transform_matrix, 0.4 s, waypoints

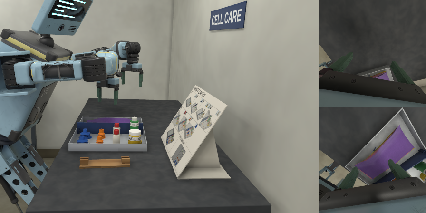R 410 -1 139, -1 0 -100, 89 -45 0, 87. L 526 232 200, 0 0 -100, 87 -50 0, 110. Base. Camera 573 -1490 462, 7 97 -22, 100 -6 5
right matrix: 0.453 0.892 -0.005 0.410 0.892 -0.453 -0.004 -0.001 -0.006 -0.003 -1.000 0.139; gripper: 0.087
left matrix: 0.498 0.867 0.000 0.526 0.867 -0.498 -0.003 0.232 -0.002 0.001 -1.000 0.200; gripper: 0.110
base: 0.000 0.000 0.000

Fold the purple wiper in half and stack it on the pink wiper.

right matrix: 0.236 0.972 -0.004 0.426 0.972 -0.236 -0.002 -0.004 -0.003 -0.003 -1.000 0.115
left matrix: 0.339 0.941 -0.005 0.509 0.941 -0.340 0.000 0.265 -0.002 -0.005 -1.000 0.200
